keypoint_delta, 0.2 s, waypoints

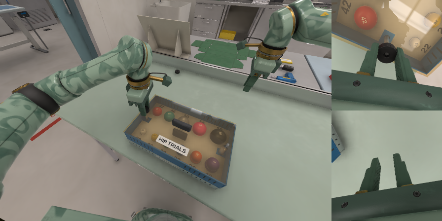R 322 295 376, 1 100 0, 46 0 89, 24. L -80 348 302, 0 100 0, -23 0 -97, 29. Base. Camera 456, 0 76 65, 100 0 0

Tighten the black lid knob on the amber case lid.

R500500500 L499500500510500479491499523 B500500500
